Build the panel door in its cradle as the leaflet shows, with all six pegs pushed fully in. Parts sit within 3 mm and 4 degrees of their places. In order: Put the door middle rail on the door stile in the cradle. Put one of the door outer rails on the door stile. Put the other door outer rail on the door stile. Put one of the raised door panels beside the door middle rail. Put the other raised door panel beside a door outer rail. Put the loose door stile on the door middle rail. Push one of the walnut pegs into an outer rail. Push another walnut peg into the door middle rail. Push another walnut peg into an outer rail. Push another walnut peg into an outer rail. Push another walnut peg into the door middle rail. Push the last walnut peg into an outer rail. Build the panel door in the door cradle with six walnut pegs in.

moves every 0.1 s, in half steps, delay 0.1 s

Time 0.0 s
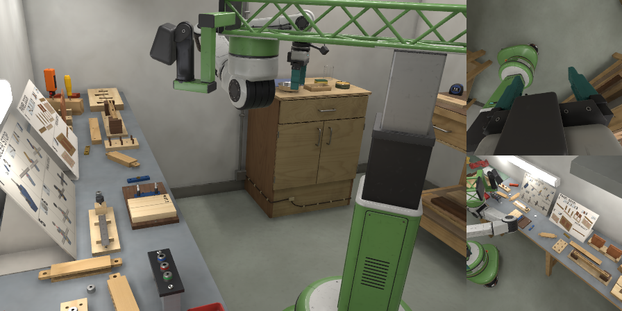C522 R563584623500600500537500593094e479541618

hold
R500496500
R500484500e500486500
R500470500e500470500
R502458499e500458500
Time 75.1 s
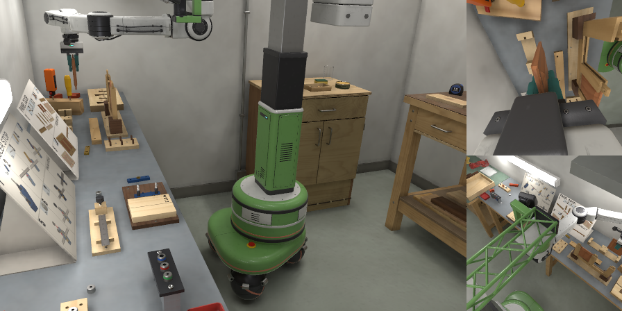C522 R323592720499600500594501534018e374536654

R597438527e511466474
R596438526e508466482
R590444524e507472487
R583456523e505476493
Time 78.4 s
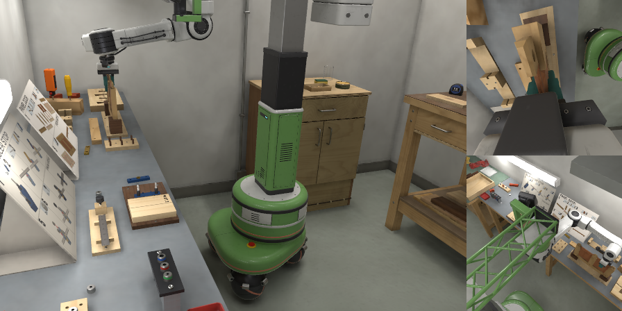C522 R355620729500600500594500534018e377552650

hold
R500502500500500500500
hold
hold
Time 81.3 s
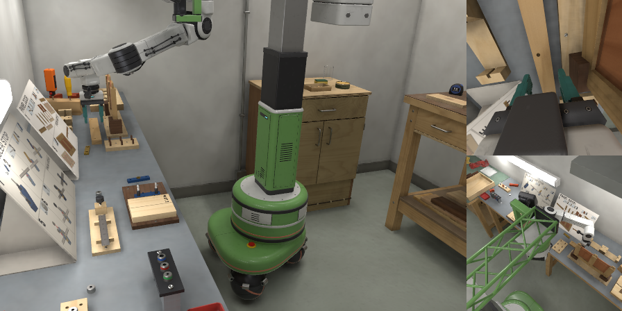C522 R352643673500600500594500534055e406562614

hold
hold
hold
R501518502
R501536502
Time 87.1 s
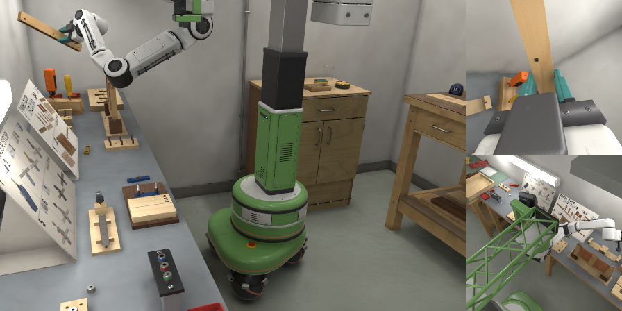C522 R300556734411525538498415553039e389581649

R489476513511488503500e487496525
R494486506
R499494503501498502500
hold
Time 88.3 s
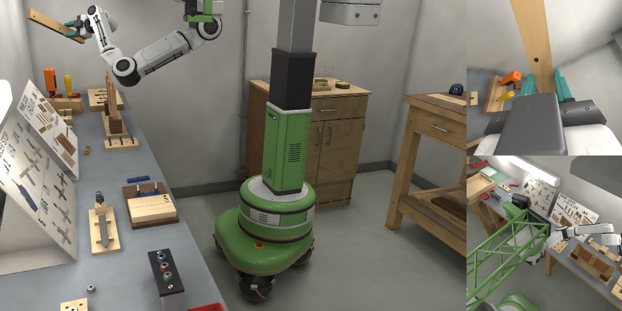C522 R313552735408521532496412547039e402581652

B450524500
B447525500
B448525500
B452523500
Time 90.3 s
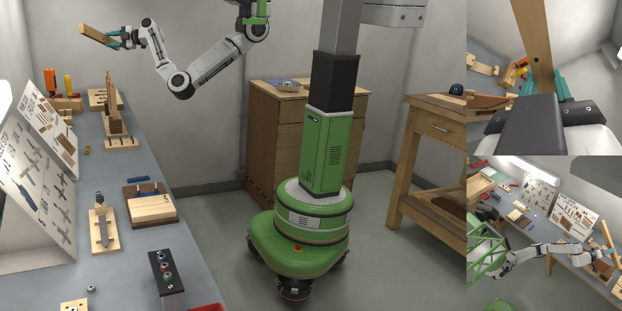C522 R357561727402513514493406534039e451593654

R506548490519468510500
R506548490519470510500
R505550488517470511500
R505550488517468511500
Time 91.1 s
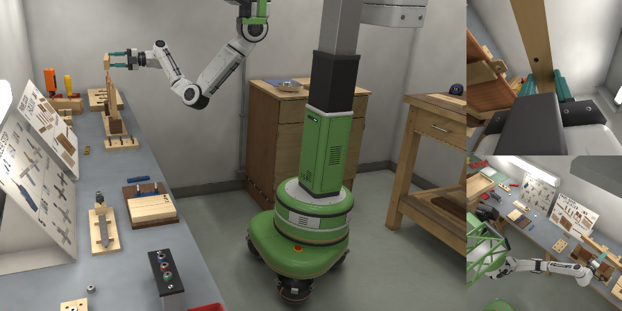C522 R359585722405500470499400502039e464610675

R504538498505490502500
R502522499
hold
hold
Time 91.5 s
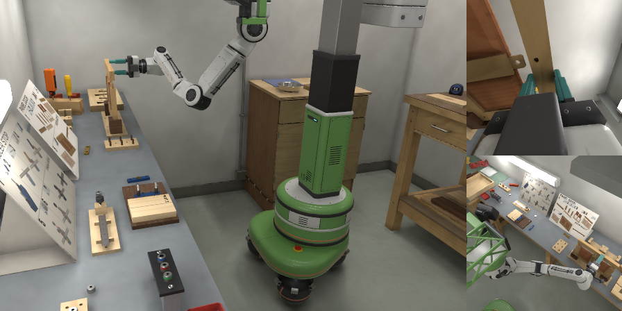C522 R359590722406500466500400500039e465611677

hold
R500508500
R500516500
R500520500
R500518500500498500500
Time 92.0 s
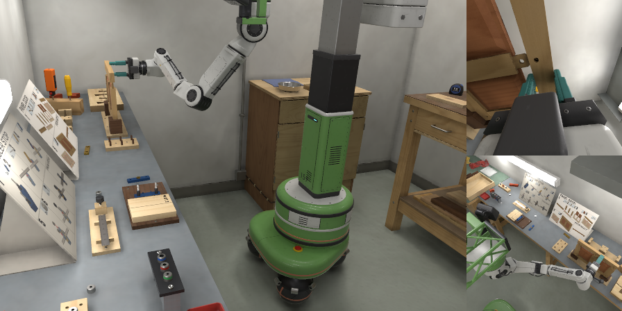C522 R359593722406500466500400500039e466612677

R500518500
R500518500
R500518500
R501516502
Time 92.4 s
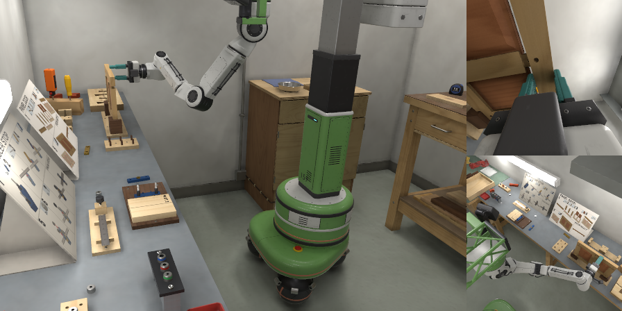C522 R359597722406500465500400500039e467612677

R501512502
R500508500
hold
hold
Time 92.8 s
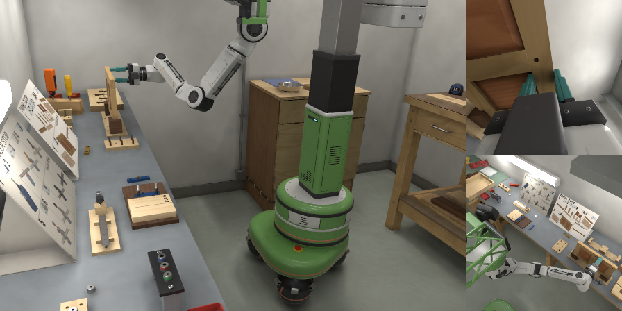C522 R359599722406500465500400500039e468613678

R500500500500500500510
R500500500500500500509
hold
hold
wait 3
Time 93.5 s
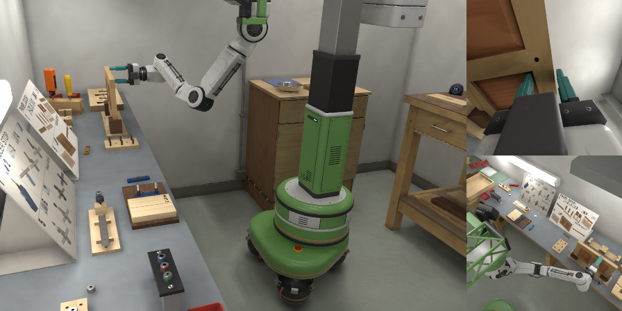C522 R359599722406500465500400500048e468613678

hold
R520500507
R537498514499502498500
R544490519493506492500
R538482516490510485474
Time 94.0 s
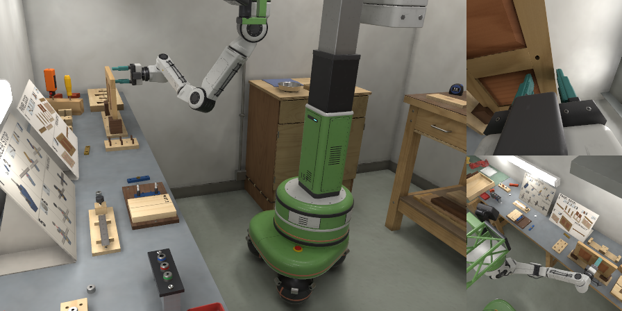C522 R364599724406501466499400501048e472615678

R525476512486516478500e501502481
R510474506482518476500e488492474
R502474499481520474500
R502480495481520474500
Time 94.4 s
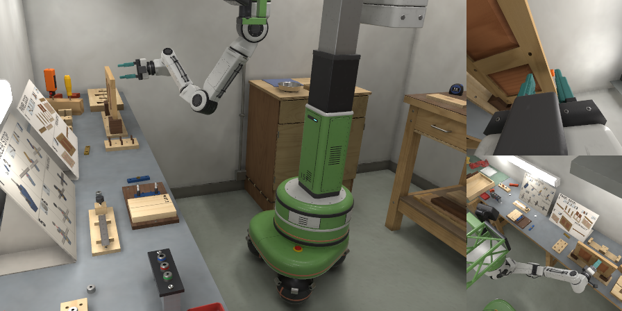C522 R368594726404513476484402513034e471615673

R504486486481520474500
R507494483481520474500
R510498476481522474500
R511502474481522474500
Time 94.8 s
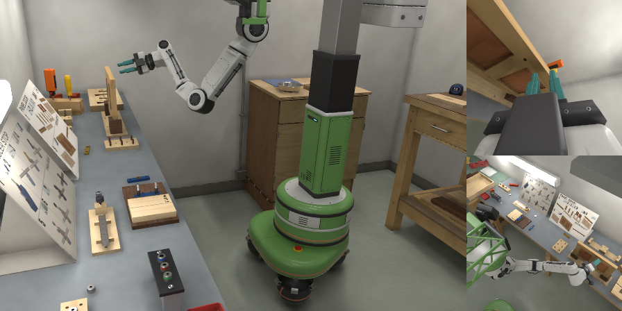C522 R369592723405529488469410530022e469613667

R512508468481520474500e493488458
R515514465482520476500e495488457
R517518459482520476500
R517522456483522473500
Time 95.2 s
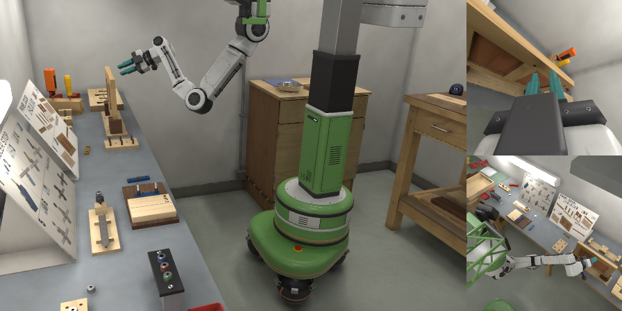C522 R372594716410544497460422548022e468611658

R520524453483522473500
R522528447481522474500
R522532445481522474500
R522536440481520474500e513492457
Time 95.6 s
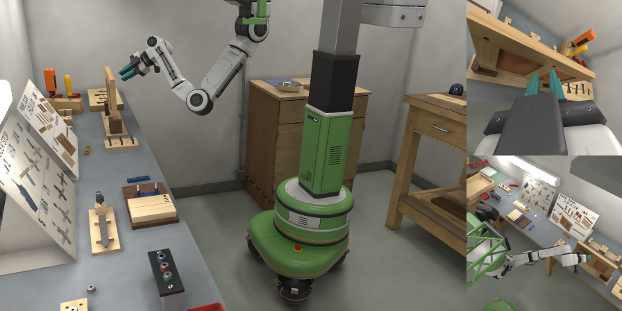C522 R377600706421561503455438564022e471610650

R525540437481520474500e515492456
R527542436483520473500e517492456
R527544433483522473500e521494459
R528546430482522476500e524494460
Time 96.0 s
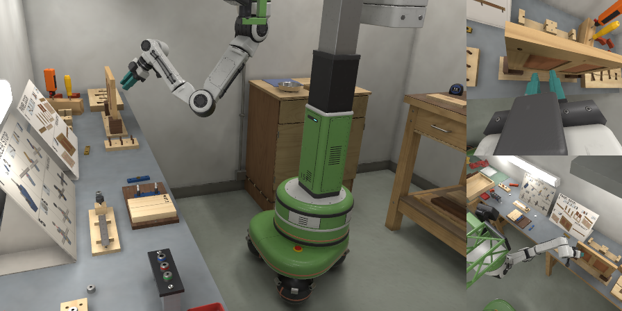C522 R382608692434575505456456578022e474608641

R529550427482522476500
R530550425483522473500
R532554421483522473500
R533556418481520474500
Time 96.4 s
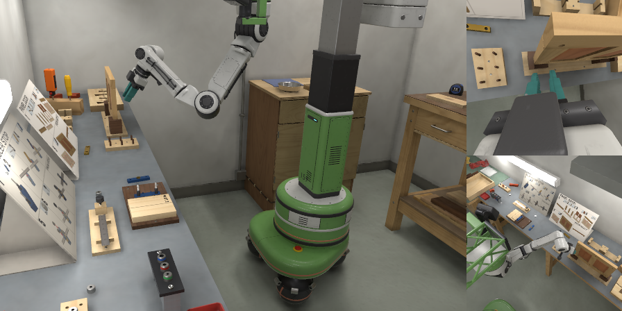C522 R387618679448585505463472589022e479608635

R532558417481520474500e526488463
R532558417482522476500e523486463
R531560422485520476500e524490469
R526560434487516480500
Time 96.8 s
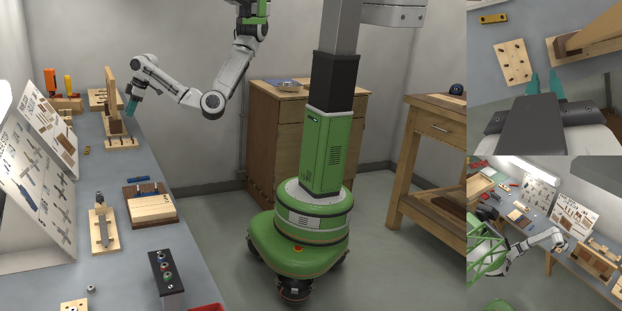C522 R394632659466594499476492597022e486606626

R517550456491510487500
R510538476493506492500
R504520491
hold
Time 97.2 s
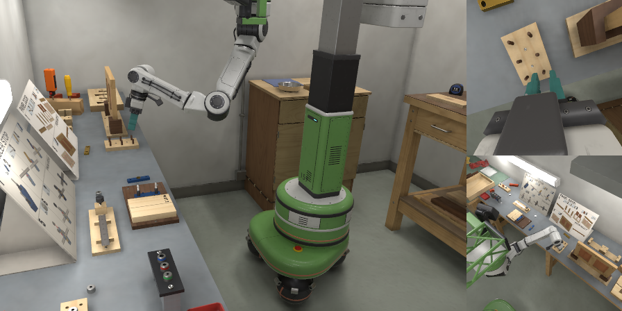C522 R398642651474597495482500598022e488606625

R500500500
hold
hold
R501518502
R501534502
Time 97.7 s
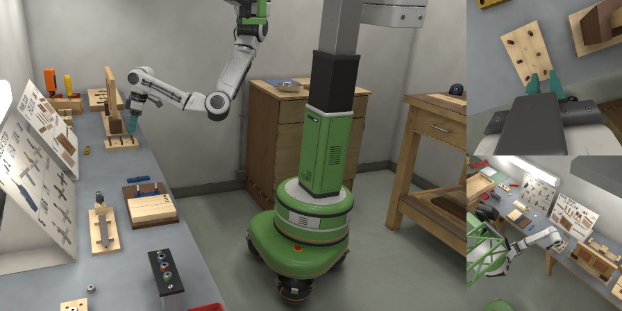C522 R397642650474597495482500598022e488606625

R501540502
R500532500
R501518502
R500504500
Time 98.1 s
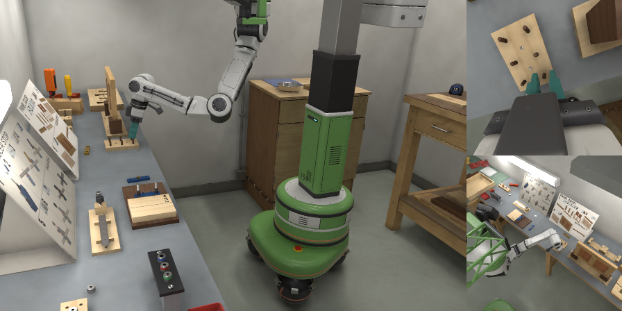C522 R398650651475597495482500598022e490609627

hold
R500500500500500500478
hold
hold
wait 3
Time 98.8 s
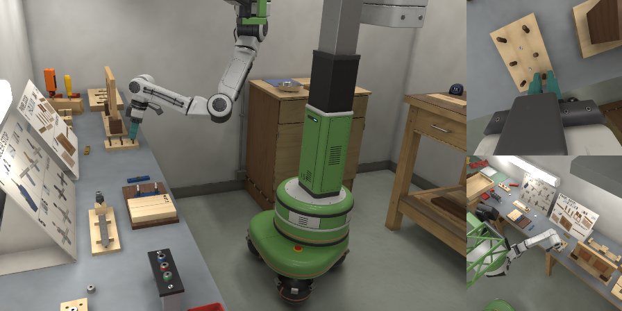C522 R398650651475597495482500598007e490609627

hold
hold
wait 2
R501478502
R500458504498504501500
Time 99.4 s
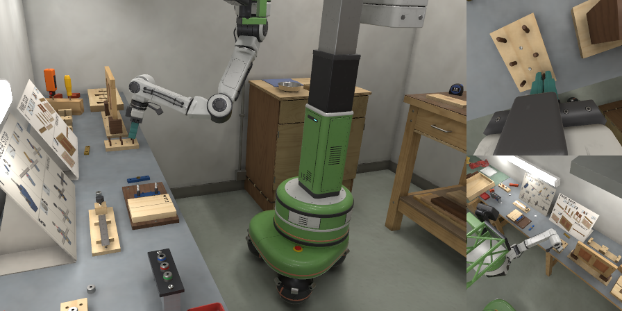C522 R398650651475597495482500598007e490608627

R495452516491512500500e476476481
R491460530484522500500
R488472541479528500500
R487482543478532501500
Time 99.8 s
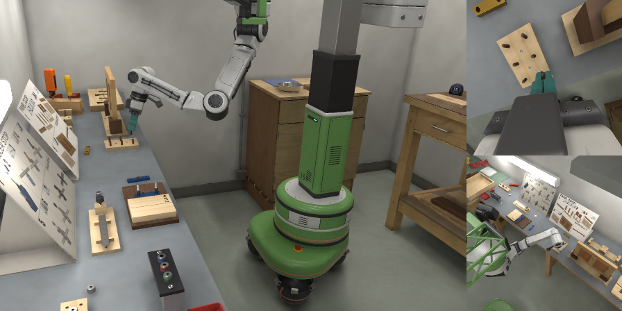C522 R396641655473596490493508599007e484603624

R487488543478532501500
R487490543476532502500
R487490543475530500500
R485490544477530499500
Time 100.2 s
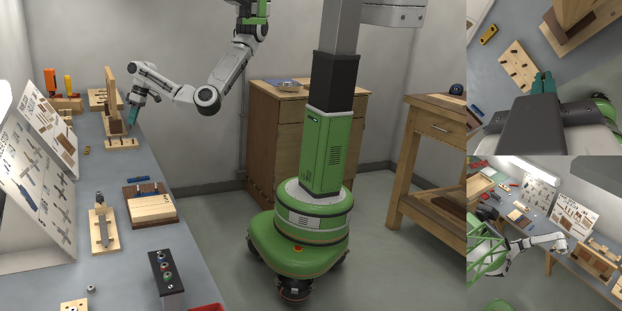C522 R394638664469593480516526595007e475599625

R485492544477530499500
R485494544475532500500
R487494543475532500500e451470515
R487492543474530498500
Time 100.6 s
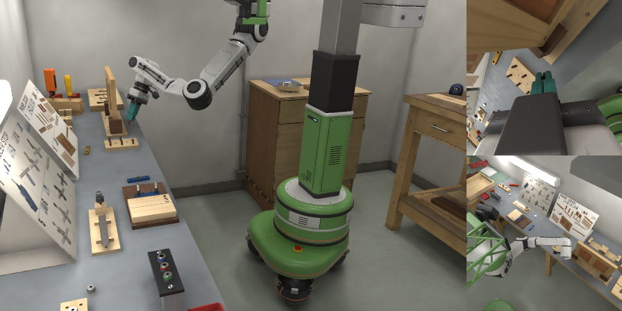C522 R391637674464589471537542583007e465593628

R485492544476528497500
R485494544476528497500
R484496543474530498500
R485496544474530498500
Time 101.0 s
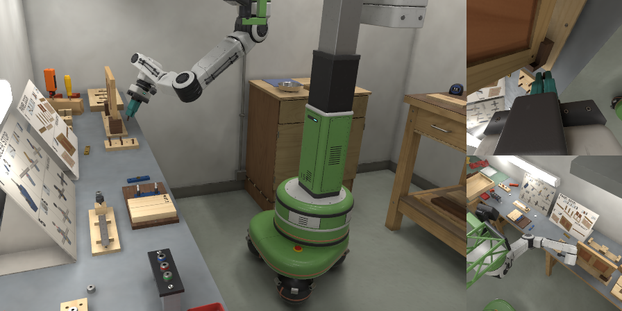C522 R388636683459583464553555564007e456587634

R485496544474528498500
R485496544473528496500
R484496545473528496500
R483496544473528496500
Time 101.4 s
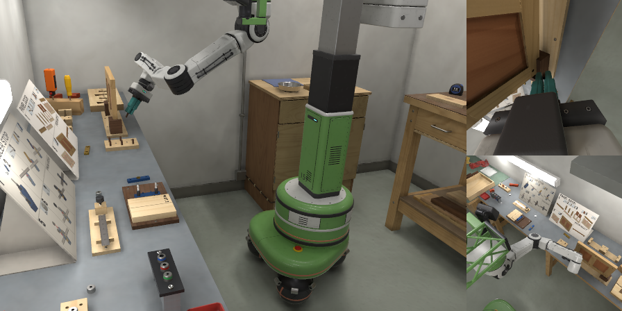C522 R385635692452576457566564540007e447582643

R484498543473528496500
R485498544471528497500
R484498545471526497500e469472551
R484498545473526496500
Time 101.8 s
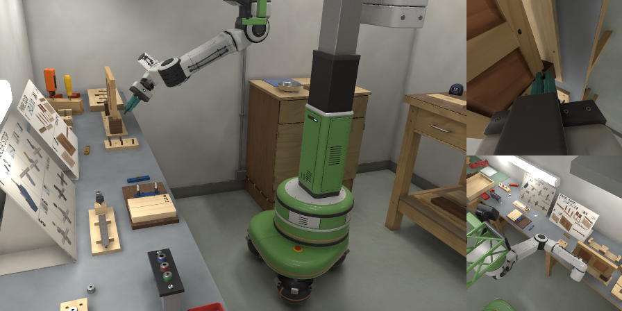C522 R382635701445569453572568515007e442579651

R484500545473526496500
R484500545471526497500
R484500545470526496500
R484500545470526496500
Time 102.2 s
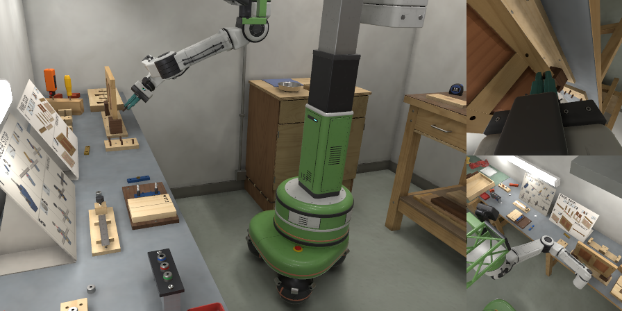C522 R378635711436559451574565483007e436573665

R485502544470526496500
R484502545470524496500
R484502545470524496500
R484504545471524497500
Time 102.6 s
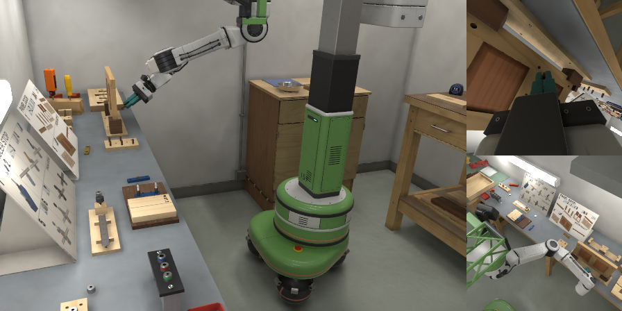C522 R374635721429550451570556457007e434571677

R484504545470524498500
R484504545469524497500
R485504547470524496500
R484504545470524496500
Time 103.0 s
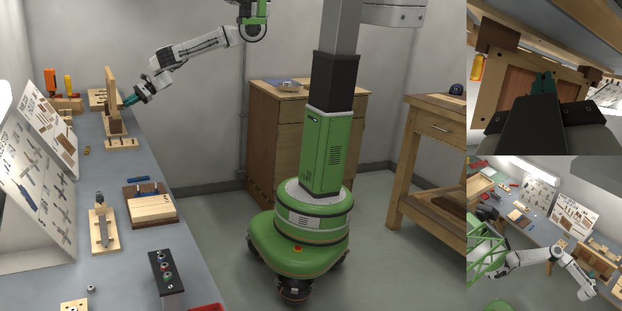C522 R371636731422541453562542433007e434570689

R484504545469524497500e505492556
R484506545469524497500
R485506547469524497500
R484508545469522497500
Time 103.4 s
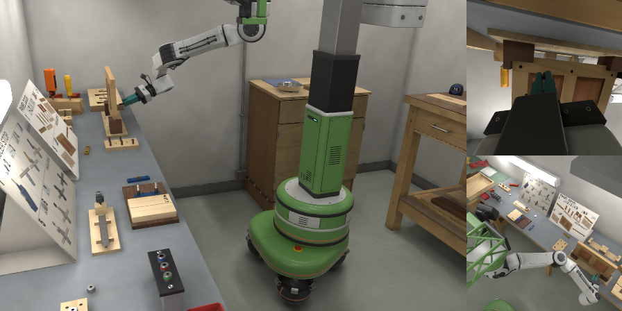C522 R367638740415533459549523416007e436569700

R479506541470520496500
R475506534473518496500
R470504521481514499500
R471504509488510499500
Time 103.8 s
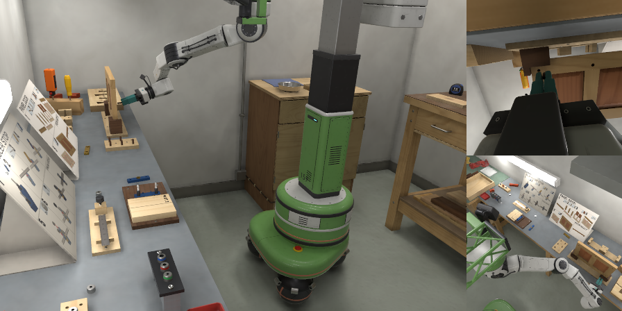C522 R362639748410527465537503407007e440571709

R480500502
hold
hold
R501500497500500500500
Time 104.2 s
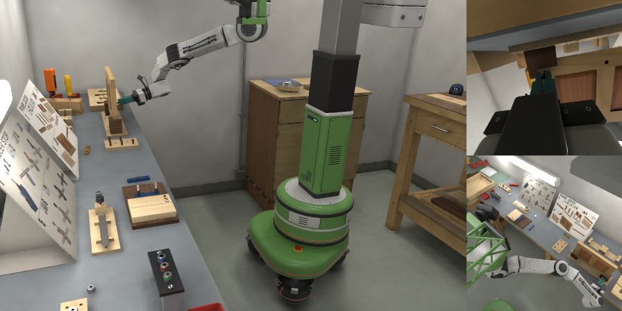C522 R359639749409526467535500406007e440571710

hold
R496500497
R489498497
R485498494499500498500
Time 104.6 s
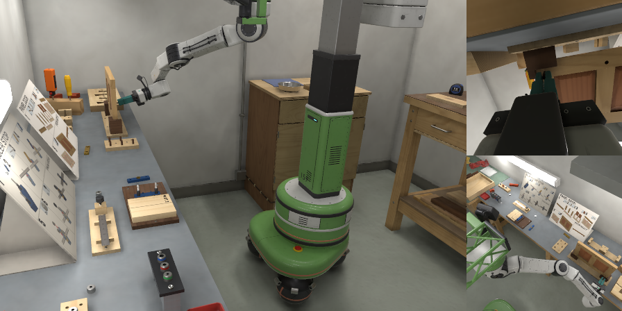C522 R358640748409526467534500406007e440571710

R487498493
R488498495
R488500495
R485500494
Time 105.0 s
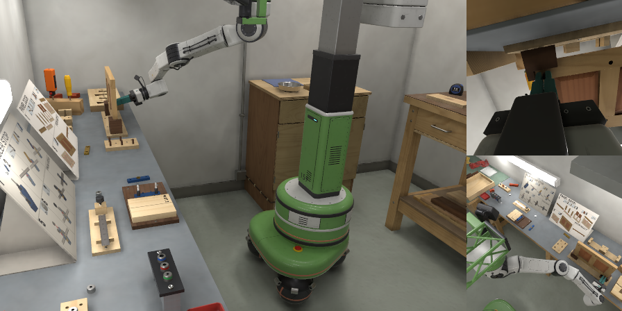C522 R355639747409526467535500406007e440571709

R485500494
R489498497
R494498497
hold
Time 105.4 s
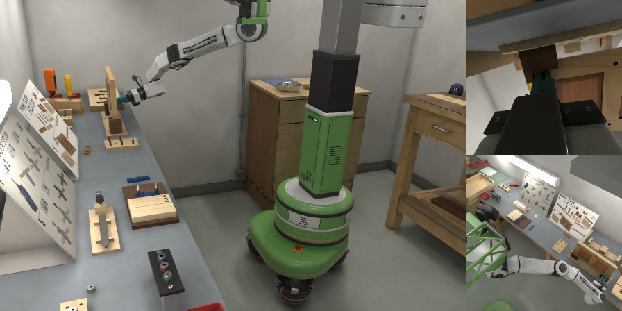C522 R353639746410526466535500406007e441572710

hold
R497500499500500500510
hold
hold
hold
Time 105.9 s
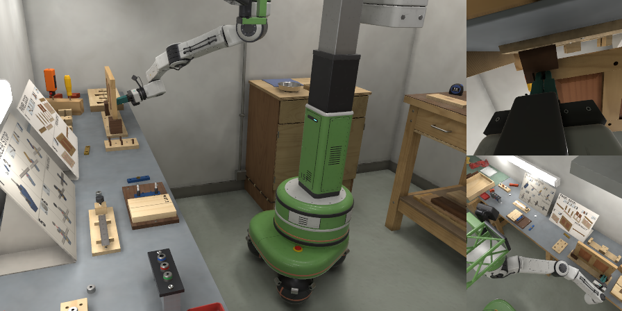C522 R353639746410526467535499406007e441572710

hold
hold
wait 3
R519496506
R540492510502498499500
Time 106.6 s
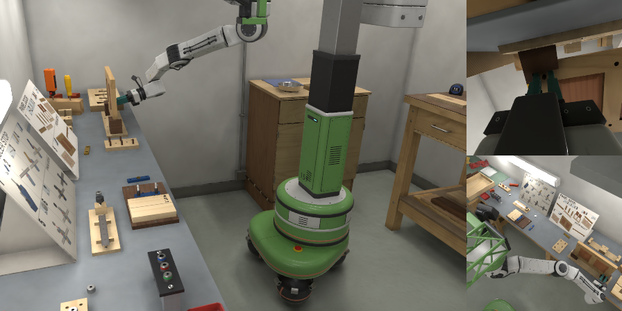C522 R354639747410526467535500406017e440572710

R558486498506494494500
R569482476509490486505e468466445
R570478449512484480500
R566476433514480476500
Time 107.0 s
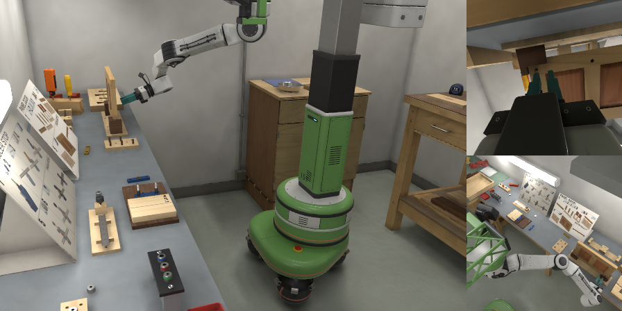C522 R367636742414536463540502409017e434565698

R561478424518478474500
R558480423517478473500
R555482420517478473500
R553484421517480473500e497480402
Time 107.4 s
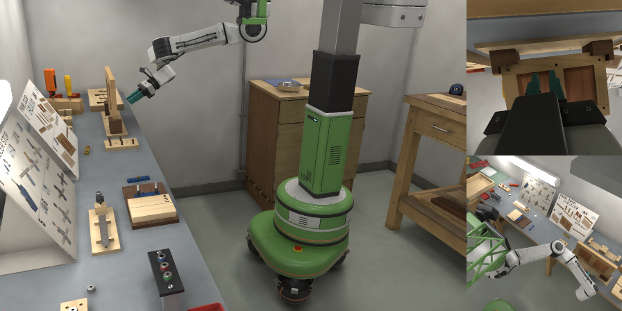C522 R379632726429556457554504416022e431561678

R550484421520480473500e504486402
R547484422520480473500e510488401
R544488422521480472500
R540490422521482472500
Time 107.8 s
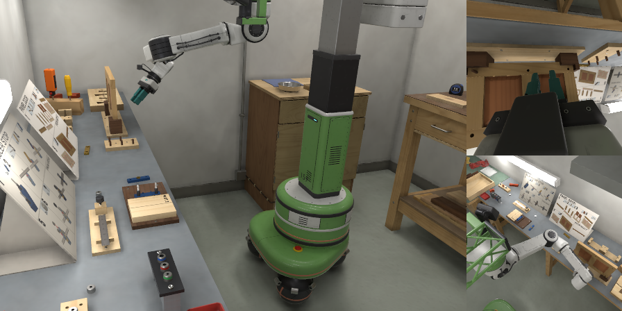C522 R388629712445572457564504423022e431558662

R535492422521482472500
R531496422522484474500
R526498422522484474500
R521498421525486475500
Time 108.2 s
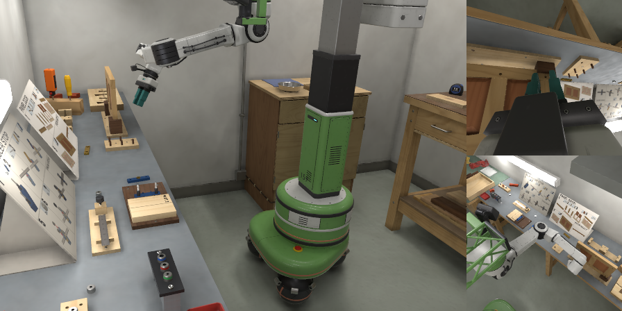C522 R396628693468588466574502433022e440559636

R514500422525486475500
R510504422526486477500e556508427
R504508423526488477500
R496510420527490479500
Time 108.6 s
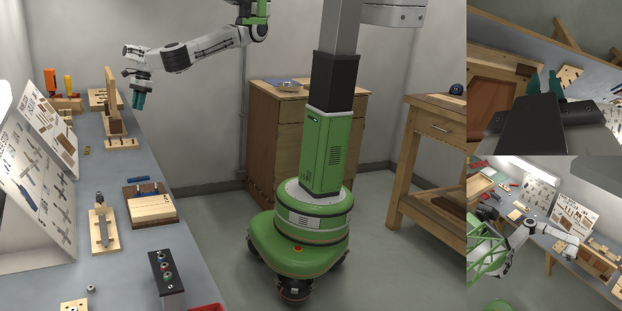C522 R398628677487597481581500441022e452561620

R487516421529490478500
R480518422530490479500
R473522421531490481500
R466526425532492483500
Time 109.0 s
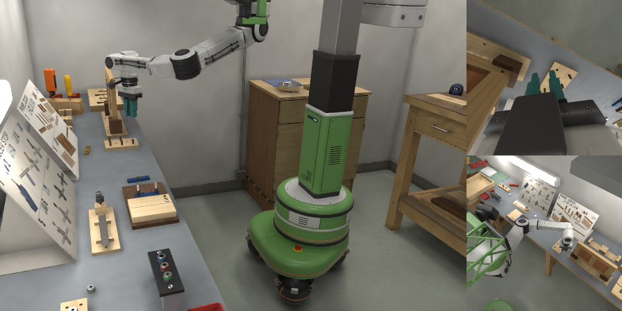C522 R394632660503600503585499447022e460567613

R465532430528494485500
R469536439526494488500
R478536460517496493500
R489532479509498495500
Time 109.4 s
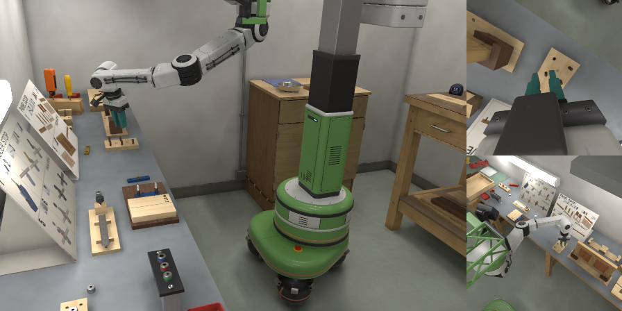C522 R387638648512597520587500450022e460570615

R496518493
hold
hold
R500500500
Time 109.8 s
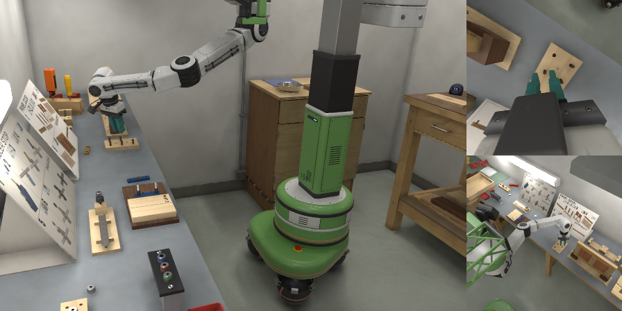C522 R386642646513597523587500450022e459572618

hold
R500508500
R500526500
R500538500
R500536500
